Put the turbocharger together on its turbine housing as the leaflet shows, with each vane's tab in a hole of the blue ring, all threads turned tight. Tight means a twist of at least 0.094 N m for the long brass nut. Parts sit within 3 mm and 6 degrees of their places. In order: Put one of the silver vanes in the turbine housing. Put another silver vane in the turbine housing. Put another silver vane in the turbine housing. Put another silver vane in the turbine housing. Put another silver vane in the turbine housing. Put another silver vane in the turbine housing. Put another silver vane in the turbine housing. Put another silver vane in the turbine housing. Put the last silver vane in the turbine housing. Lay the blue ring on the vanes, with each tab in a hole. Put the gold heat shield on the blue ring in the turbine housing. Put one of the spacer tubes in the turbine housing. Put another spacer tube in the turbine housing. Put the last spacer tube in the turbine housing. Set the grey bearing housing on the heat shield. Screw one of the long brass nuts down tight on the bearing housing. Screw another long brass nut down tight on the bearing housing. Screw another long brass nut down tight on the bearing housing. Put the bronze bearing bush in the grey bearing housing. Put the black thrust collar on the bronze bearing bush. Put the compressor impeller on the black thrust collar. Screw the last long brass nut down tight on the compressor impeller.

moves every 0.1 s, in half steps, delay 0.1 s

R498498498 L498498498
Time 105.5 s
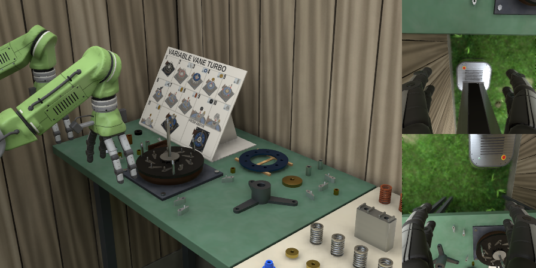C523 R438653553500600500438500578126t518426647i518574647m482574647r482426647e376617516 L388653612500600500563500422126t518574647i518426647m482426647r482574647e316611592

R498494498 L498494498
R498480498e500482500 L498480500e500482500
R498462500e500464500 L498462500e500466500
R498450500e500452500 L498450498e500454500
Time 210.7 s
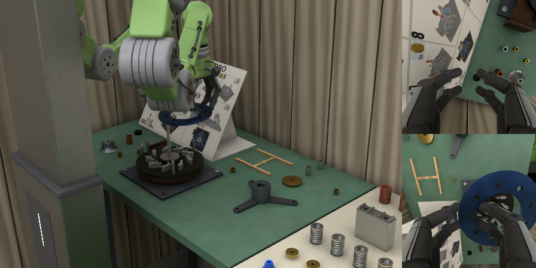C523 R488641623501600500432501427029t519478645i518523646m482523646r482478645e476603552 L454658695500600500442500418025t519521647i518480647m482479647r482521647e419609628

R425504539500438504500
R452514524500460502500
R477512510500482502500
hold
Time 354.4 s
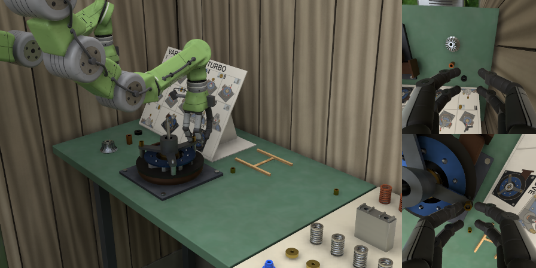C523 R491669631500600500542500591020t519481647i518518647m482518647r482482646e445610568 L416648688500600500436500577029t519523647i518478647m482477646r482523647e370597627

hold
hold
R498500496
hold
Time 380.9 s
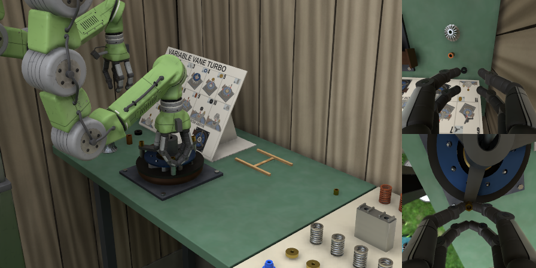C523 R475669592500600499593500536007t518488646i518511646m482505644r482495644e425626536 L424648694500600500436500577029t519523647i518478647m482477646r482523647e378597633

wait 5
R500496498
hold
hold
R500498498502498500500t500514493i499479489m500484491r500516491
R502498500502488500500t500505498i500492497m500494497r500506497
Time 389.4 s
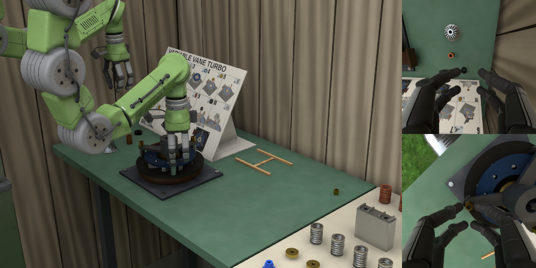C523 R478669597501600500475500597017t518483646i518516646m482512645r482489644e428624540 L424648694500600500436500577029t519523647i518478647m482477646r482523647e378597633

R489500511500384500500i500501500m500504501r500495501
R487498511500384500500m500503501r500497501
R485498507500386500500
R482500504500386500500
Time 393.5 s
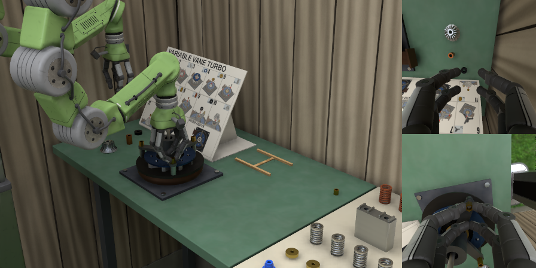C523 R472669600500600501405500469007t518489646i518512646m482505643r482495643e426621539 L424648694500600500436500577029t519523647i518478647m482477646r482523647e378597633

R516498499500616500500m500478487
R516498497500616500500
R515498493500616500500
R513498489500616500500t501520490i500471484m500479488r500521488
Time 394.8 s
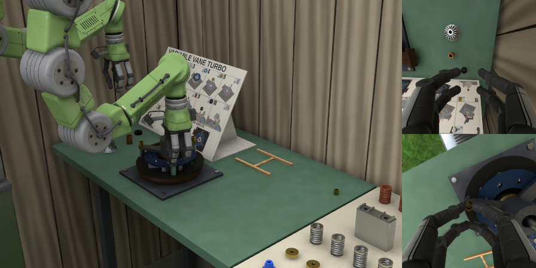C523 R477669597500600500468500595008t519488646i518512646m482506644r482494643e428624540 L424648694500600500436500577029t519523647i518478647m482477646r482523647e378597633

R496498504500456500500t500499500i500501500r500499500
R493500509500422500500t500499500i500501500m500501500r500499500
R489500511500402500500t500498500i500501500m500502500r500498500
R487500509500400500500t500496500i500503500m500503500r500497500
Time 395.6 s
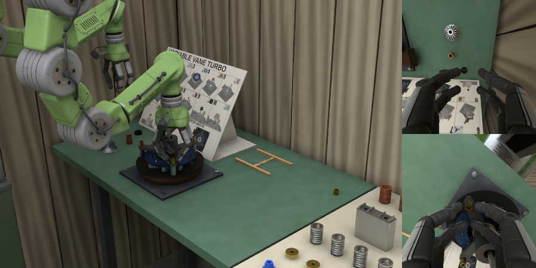C523 R474669600500600500401500515019t519483646i518517646m482511644r482489644e427622540 L424648694500600500436500577029t519523647i518478647m482477646r482523647e378597633

Rm500506502r500494502
R500500498500500500500r500495502
Rm500503501
hold
Rt500503500i500498500m500498500r500502500
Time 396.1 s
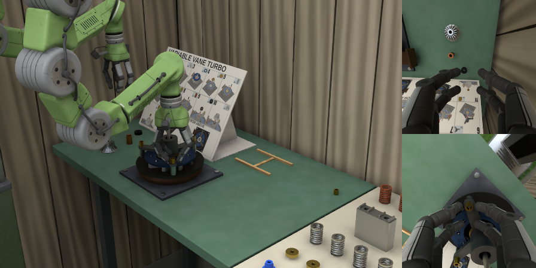C523 R474669600500600500401500514019t519482647i518518646m482517646r482483646e427622540 L424648694500600500436500577029t519523647i518478647m482477646r482523647e378597633

Rt500505500i500496500m500496500r500505500
Rm500496500
Rt500505500i500496500m500496500r500505500
Ri500496500m500496500
Rt500501500i500499500m500499500r500501500
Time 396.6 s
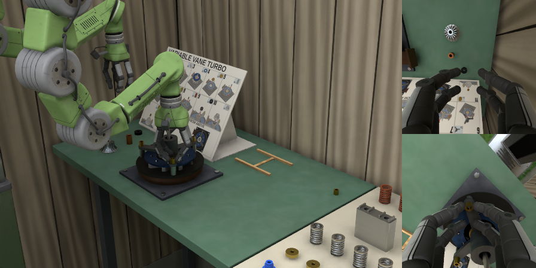C523 R474669600500600500401500514011t519487647i518514646m482513646r482488647e427622540 L424648694500600500436500577029t519523647i518478647m482477646r482523647e378597633

Rt500513494i500482492m500483492r500517492
Rt499523487i500468481m500470482r500531481
Rt499524486i500467480m500471482r500529481
Rt500522488i500469482m500476485r500524485
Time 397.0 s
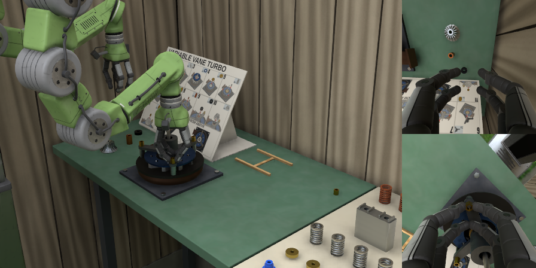C523 R474670600500600500401500514007t518489646i518512646m482505643r482495643e427622540 L424648694500600500436500577029t519523647i518478647m482477646r482523647e378597633

Rt500521489i500471484m500477487r500523487
Rm500478487r500522487
Rt500520490i500472485m500478488
R500498498500504500500t500523488i500467481m500474484r500526484
R502498498500526500500t500532479i500457468m500464472r500537471
R506498497500548500500t500533478i500455466m500462470r500538469
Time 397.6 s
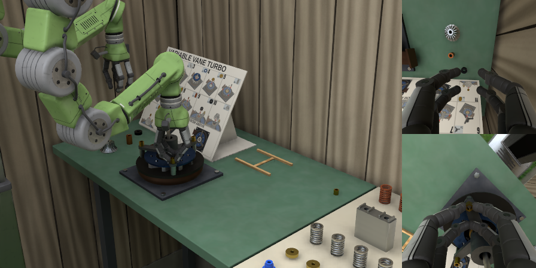C523 R474670600500600500401500516007t518490646i518512646m482505643r482495643e427622540 L424648694500600500436500577029t519523647i518478647m482477646r482523647e378597633

R508498495500560500500
R508498495500562500500
R508498495500562500500
R505496494500560500500
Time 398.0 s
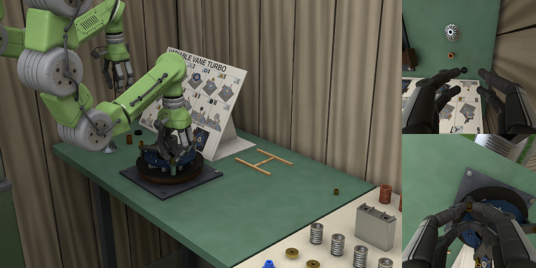C523 R476670599500600500417500555006t518490646i518512645m482505643r482496643e428623541 L424648694500600500436500577029t519523647i518478647m482477646r482523647e378597633

R505496494500560500500
R505498492500562500500
R505498492500562500500
R503496492500562500500
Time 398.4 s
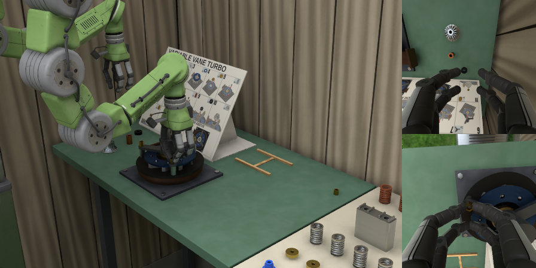C523 R477670598500600500448500585006t518490646i518512645m482505643r482496643e428623540 L424648694500600500436500577029t519523647i518478647m482477646r482523647e378597633

R503496492500562500500
R503498490500562500500
R501498490500562500500
R501496490500564498500
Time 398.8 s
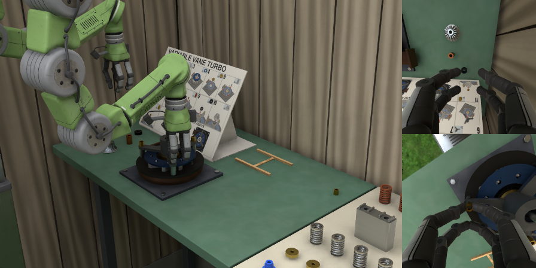C523 R477670596500600500489500599006t517490646i518512645m482505643r482496643e427624540 L424648694500600500436500577029t519523647i518478647m482477646r482523647e378597633

R499496490500564498500
R499498492500558500500
R499498494500538500500
Rt503533478i499455466
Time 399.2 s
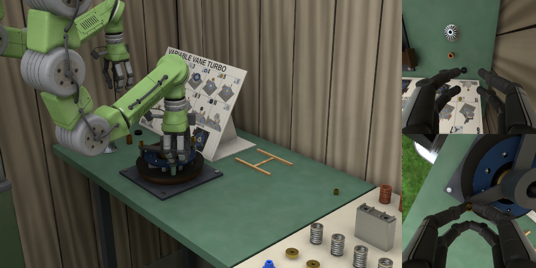C523 R477670594500600500530500595006t516490646i518512645m482505643r482496643e427625539 L424648694500600500436500577029t519523647i518478647m482477646r482523647e378597633

Ri498455466
Ri498455466
Rt502526485i498463477m500470479r500530479
Rt500509496i499487494m500488494r500512494
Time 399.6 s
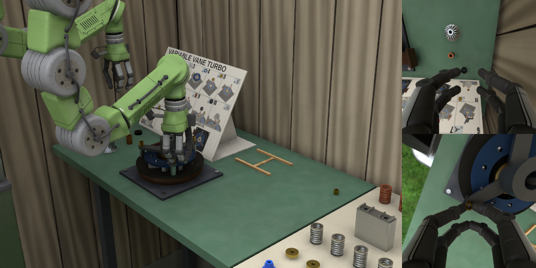C523 R479669594502600499533500594002t518491645i518509645m482505643r482496643e427625539 L424648694500600500436500577029t519523647i518478647m482477646r482523647e378597633

Rt499497501i500504501m500500501r500500501
R486498503500500502500t499496501i500505501m500501500r500499500
Rt499497500i500505500m500501499r500499499
Rt500498500i500503500m500501499r500499499
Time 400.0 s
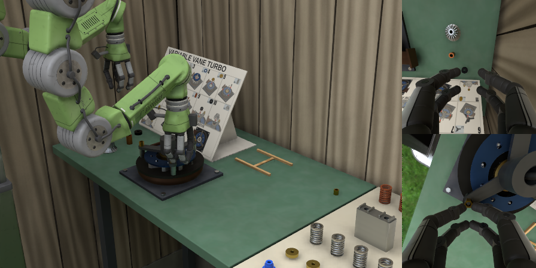C523 R478669594501600500534500594011t516487646i518514646m482507644r482493644e427625539 L424648694500600500436500577029t519523647i518478647m482477646r482523647e378597633

Rt500497499i500504500m500503499r500497499
R500500498
Rt500498499i500501500m500502500r500498500
Rt500499500m500503501r500496501
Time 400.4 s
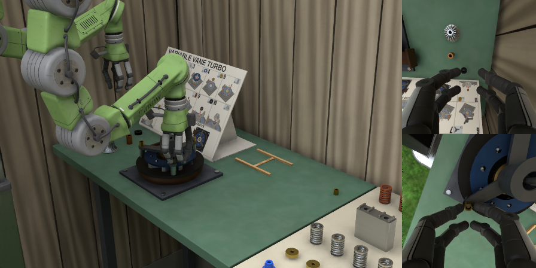C523 R477669595500600500534500594018t516484645i518517646m482510643r482491643e427625539 L424648694500600500436500577029t519523647i518478647m482477646r482523647e378597633

Rt501499501m500505502r500494502
Rt502499501i500500501m500506503r500493503
Rm500505502
Rr500497501
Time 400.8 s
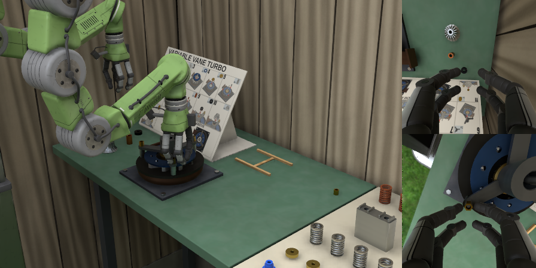C523 R477669594500600500533500594019t518482646i518517646m482515646r482485646e427625539 L424648694500600500436500577029t519523647i518478647m482477646r482523647e378597633

hold
Rm500502500r500499500
hold
R502490498500498500500t500499500i500501500r500498500 L501506494500508500500
R504472498500494500500 L507520483500524500500
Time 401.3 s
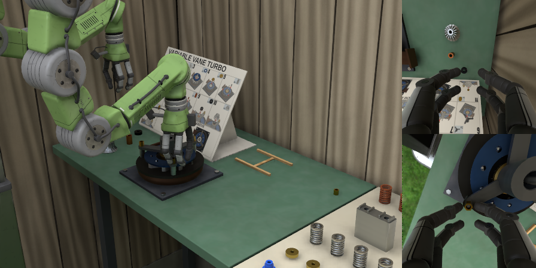C523 R478669594500600500533500594020t518482646i518518647m482518646r482483646e427625539 L424648694500600500438500578029t519523647i518478647m482477646r482523647e378597633

R522468498500478500500 L516538471500544500500
R550480498500452500500 L525554460500564500500
R574496498500432500500 L530566453500576500500
R586506499500420500500 L532574449500584500500
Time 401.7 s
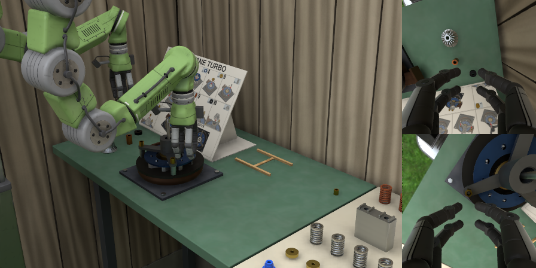C523 R487665594500600500504500600021t518481646i518518647m482518646r482481646e433623544 L429659687499600500474500597029t519523647i518478647m482477646r482523647e378601630

R586510497500420500500 L532576449500582498500
R582510497500424498500 L528576451500578498500
R568508498500436498500 L521568460502562498500
R550506498500450498500 L512554475502538498500
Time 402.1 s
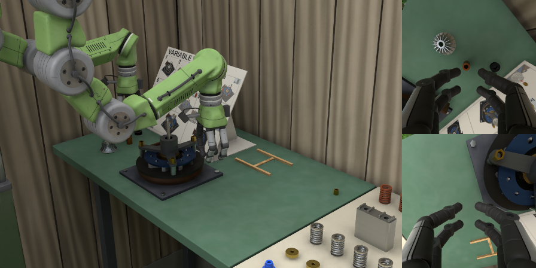C523 R504667594500600500452500588021t518481646i518518647m482518646r482481646e443620549 L435675677499600500528500596029t519523647i518477647m482477646r482523647e378605626

R528504498500468498500 L503534488500516498500
L500514496
R500500500
hold
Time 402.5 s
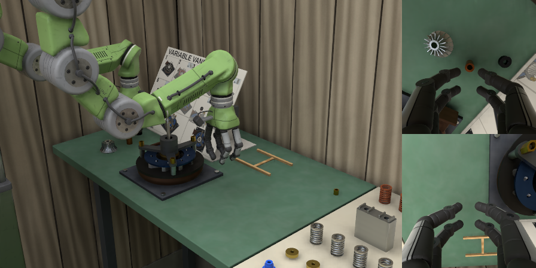C523 R508668594500600500440501580021t518481646i518518647m482518646r482481646e445619550 L436679676500600500535500594029t519523647i518477647m482477646r482523647e378607626

R498498498502500500500
hold
hold
hold
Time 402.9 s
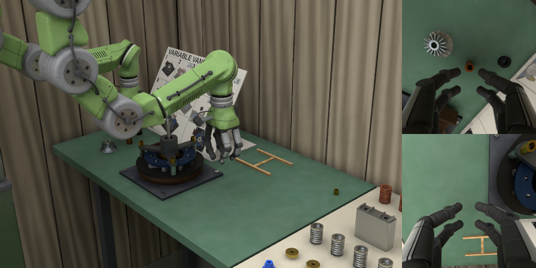C523 R508668594500600500440500580021t518481646i518518647m482518646r482481646e445619550 L436679676500600500535500594029t519523647i518477647m482477646r482523647e378607626

hold
R498500500 L500498500
hold
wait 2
L496514498500502500500
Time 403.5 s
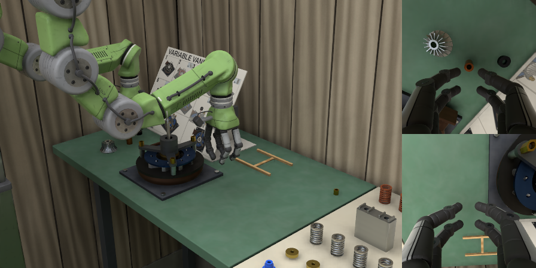C523 R508668594500600500440500580021t518481646i518518647m482518646r482481646e445619550 L436679676500600500535500594029t519523647i518477647m482477646r482523647e378607626

L496528498
L496534498
L498530500
L498518498
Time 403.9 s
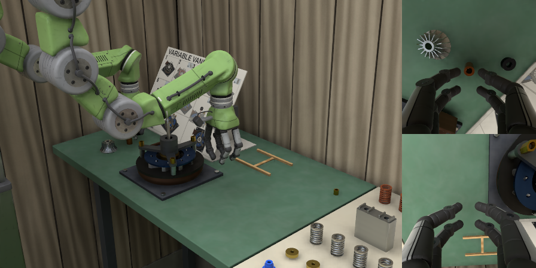C523 R508668594500600500440500580021t518481646i518518647m482518646r482481646e445619550 L436686676500600500536500593029t519523647i518477647m482477646r482523647e378608626

L498506498
hold
hold
Lt500495500i500506500m500504500r500495500
hold
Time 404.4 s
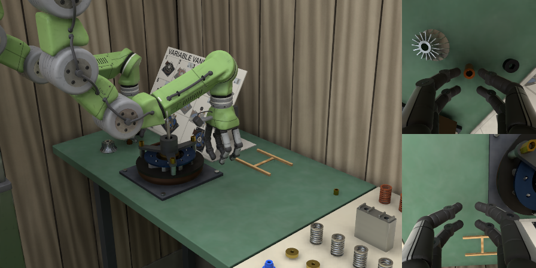C523 R508668594500600500440500580021t518481646i518518647m482518646r482481646e445619550 L435686676500600500536500593027t519522647i518478647m482478646r482522647e378609626

Lt500495500i500506500m500504500r500495500
Lt500496500i500504500m500504500r500495500
Lm500504500
Lt500496498i500508497m500506498r500494498
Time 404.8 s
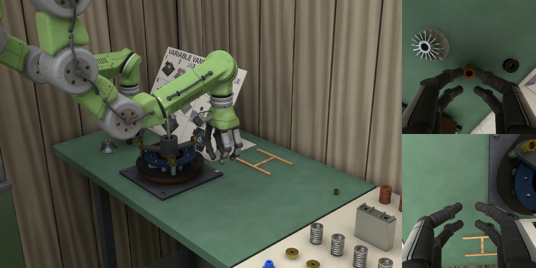C523 R508668594500600500440500580021t518481646i518518647m482518646r482481646e445619550 L435686676500600500536500593017t519517647i518483647m482483646r482516647e378609626

Lt500491496i500515494m500512495r500488495
Lt500488495i500519492m500515494r500485493
Lt500488495i500518492m500512495
Lt500487495i500518492m500507497
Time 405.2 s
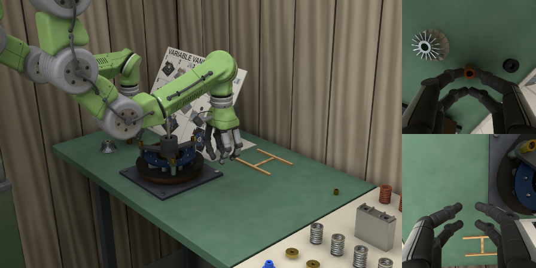C523 R508668594500600500440500580021t518481646i518518647m482518646r482481646e445619550 L435687676500600500536500593014t519516646i518485646m482493642r482506642e378609626

Lt500488496i500517493m500505498r500495498
Lt500489495i500516493m500504498
Lt500490496i500515494m500503499r500496499
L502486496t500491496i500513494m500501499r500498499
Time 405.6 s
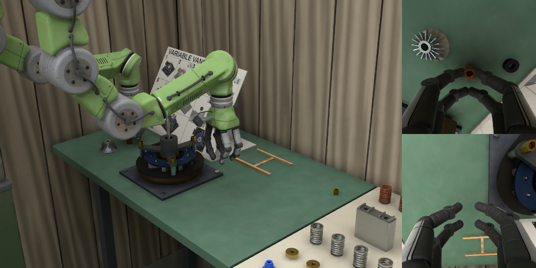C523 R508668594500600500440500580021t518481646i518518647m482518646r482481646e445619550 L435687676500600500536500593014t519516646i518485646m482493642r482506643e378609626

L505464492i500513495
L516442475
Re502502502 L534428451t500490496i500515494m500504498r500496498e505474486
L548424428t500488495i500517493m500506498r500495497
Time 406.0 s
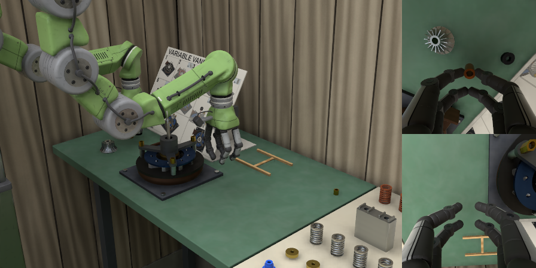C523 R508668594500600500440500580021t518481646i518518647m482518646r482481646e445619550 L439676671500600500536500593015t519516646i518485646m482492642r482506642e378606624

L557422417r500494497
L561424412m500506498
L563424412
L563424412
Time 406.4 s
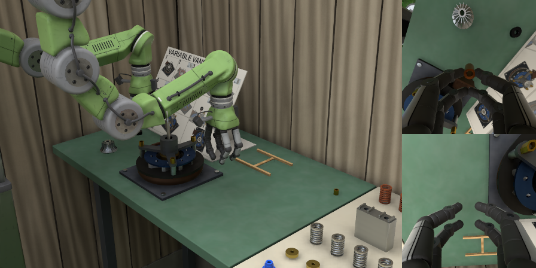C523 R508668594500600500440500580021t518481646i518518647m482518646r482481646e445619550 L451661654500600501536499593014t519516646i518485646m482493642r482505642e381601621

L563424412
L561426412
L561424412
L559428415
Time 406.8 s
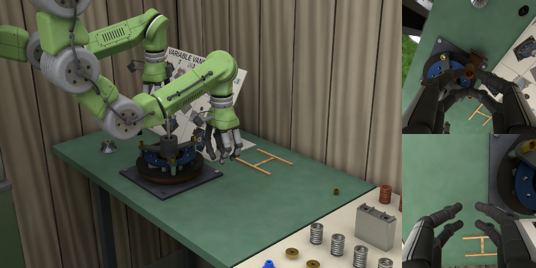C523 R508668594500600500440500580021t518481646i518518647m482518646r482481646e445619550 L464646636500600501536500593014t519516646i518485646m482493642r482505642e390595618

L557434417
L548452430i500516493m500505498r500495498
L534478449e535480487
L518498472e519492492
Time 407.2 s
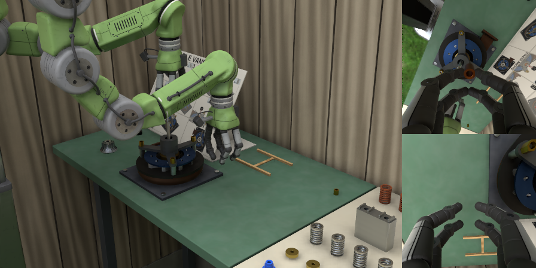C523 R508668594500600500440500580021t518481646i518518647m482518646r482481646e445619550 L475636621499600500536500593014t519516646i518485646m482493642r482506642e400589615

L505502490e508498497
hold
R496498500
hold
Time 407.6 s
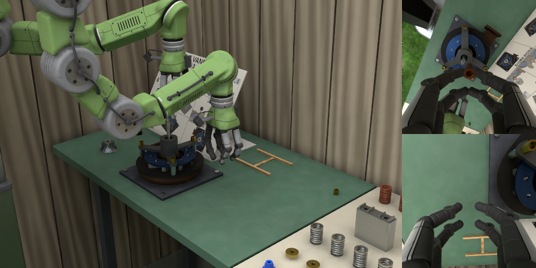C523 R508668594500600500440500580021t518481646i518518647m482518646r482481646e445619550 L476636620500600500536500593014t519516646i518485646m482493642r482506642e400589615

hold
L491506489
L484514479
L484516481
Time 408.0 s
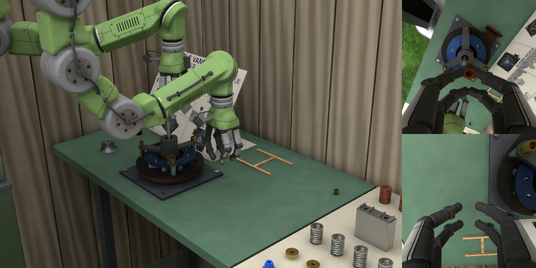C523 R508668594500600500440500580021t518481646i518518647m482518646r482481646e445619550 L475638618500600500536500593014t519516646i518485646m482493642r482506642e399590614

L489514489
L494514495
L496518498
L498528500
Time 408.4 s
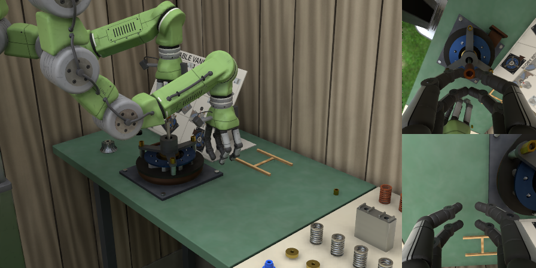C523 R508668594500600500440500580021t518481646i518518647m482518646r482481646e445619550 L473641616500600500536500593014t519516646i518485646m482493642r482506642e397592613

L498540500
L496556500
L496564498
L496560498
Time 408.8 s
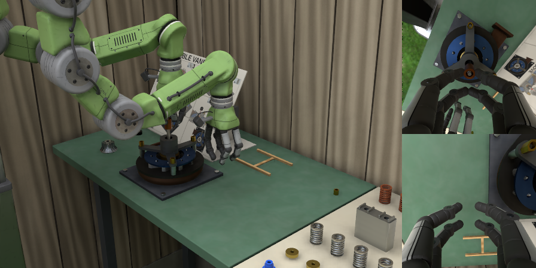C523 R508668594500600500440500580021t518481646i518518647m482518646r482481646e445619550 L473653616499600500536500593014t519516646i518485646m482493642r482506642e397597613

L498546500
L498530500
L498518500
hold
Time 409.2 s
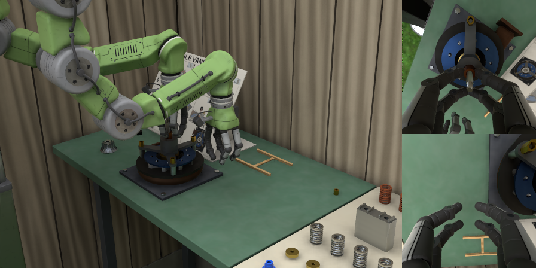C523 R508668594500600500440500580021t518481646i518518647m482518646r482481646e445619550 L474660616499600500536500593014t519516646i518485646m482493642r482506642e397600613

hold
hold
Lt500491496i500512495m500503498r500496498
Lt500497499i500504499m500501500r500499500
Lt500501500i500499500m500499500r500501500
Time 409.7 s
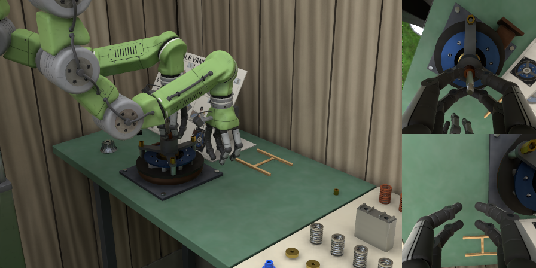C523 R508668594500600500440500580021t518481646i518518647m482518646r482481646e445619550 L474660616500600500536500593015t519516646i518485646m482493642r482506642e396601613

Lt500501500i500499500m500499500
Lt500502500i500499500m500498500r500502500
Lt500502500i500498500m500498500r500503500
Lt500503500i500497500m500497500r500504500
